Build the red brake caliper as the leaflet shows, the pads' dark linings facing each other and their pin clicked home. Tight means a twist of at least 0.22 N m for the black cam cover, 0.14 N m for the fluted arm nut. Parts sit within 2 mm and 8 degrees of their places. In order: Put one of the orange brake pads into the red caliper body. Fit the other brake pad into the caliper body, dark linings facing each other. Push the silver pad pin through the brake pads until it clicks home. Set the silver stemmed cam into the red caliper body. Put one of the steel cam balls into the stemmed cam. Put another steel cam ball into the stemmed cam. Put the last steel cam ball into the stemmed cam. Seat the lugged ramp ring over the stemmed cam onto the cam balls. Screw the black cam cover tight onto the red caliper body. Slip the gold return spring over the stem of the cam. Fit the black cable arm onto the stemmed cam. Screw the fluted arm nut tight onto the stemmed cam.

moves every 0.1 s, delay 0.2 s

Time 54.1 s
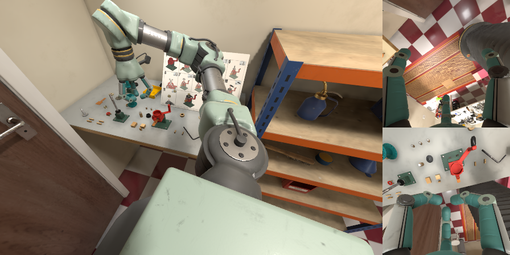C546 R449579365500600501548501412018t500483633i515509633m485508632e512546370 L396565172499600500537500593142t500582647i571459647m429459647e432509110 E432546

B540488501
B548486501
B554484500
B557483500
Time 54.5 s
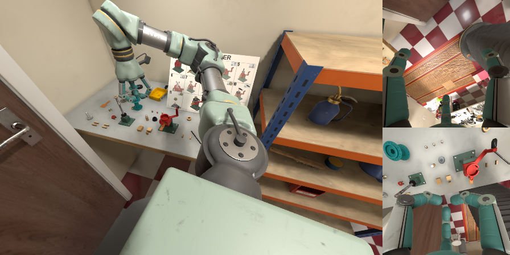C546 R450580365500600500548500413018t500483633i515509633m485508632e515546370 L397565173500600500537500593142t500582647i571459647m429459647e435508111 E432546

B558482500
B558481500
B557481500
B553483501
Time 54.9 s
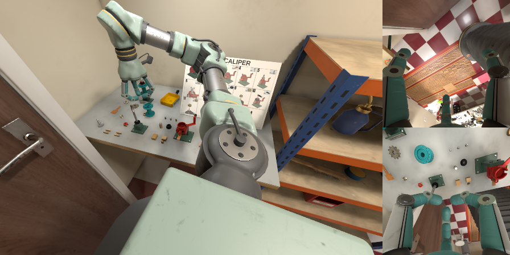C545 R451579368500600501548501412018t500483633i515509633m485508632e516546373 L397565175499600500537500593142t500582647i571459647m429459647e434507115 E432546

B547486501
B538488501
B528491500
B517494500
